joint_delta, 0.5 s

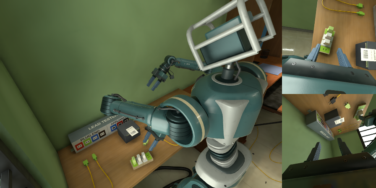R joints 73 33 -64 101 -90 65 -16, 485 10 300, 14 69 -71, -98 19 0, 54. L joints 89 27 -126 133 -109 100 16, 261 223 107, 8 59 -80, 99 -11 2, 54. Torso joints 452. Base. Camera -216 539 814, 71 -45 -54, -58 -81 -9

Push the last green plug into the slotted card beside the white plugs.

L526756585519491267384500 B500500500
